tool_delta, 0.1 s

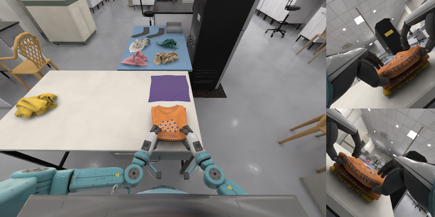R 101 569 269, -28 72 63, -13 -68 72, 39, tips 16 20 124, 21 74 125, 4 74 125. L -25 569 271, 29 72 63, -13 68 -72, 39, tips 15 -20 124, 21 -74 125, 4 -74 125. Base. Head 0 52. Camera 1447, 0 79 62, 100 0 0

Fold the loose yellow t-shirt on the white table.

R502498492500500500499t500500500i500500500m500500500 L502503492500500500499t500500500i500500500 B500500500 E500500
